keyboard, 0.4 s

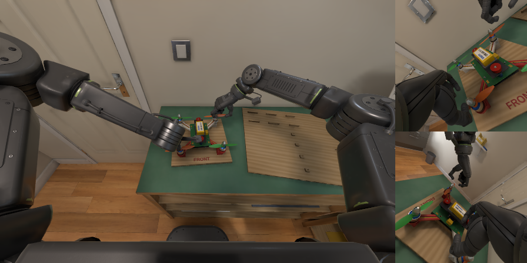R 104 408 421, 0 100 0, -99 0 -12, 18, tips 14 18 90, 14 61 92, 6 36 62, -8 34 55, -18 33 50. L -79 442 309, 1 100 0, 18 0 -98, 18, tips 14 -18 90, 14 -60 91, 5 -37 62, -8 -33 56, -18 -33 50. Base. Head 0 50. Camera 566, 0 77 64, 100 0 0

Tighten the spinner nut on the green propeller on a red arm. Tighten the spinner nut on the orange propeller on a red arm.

R> d1 s29 q16 x1 L> x1
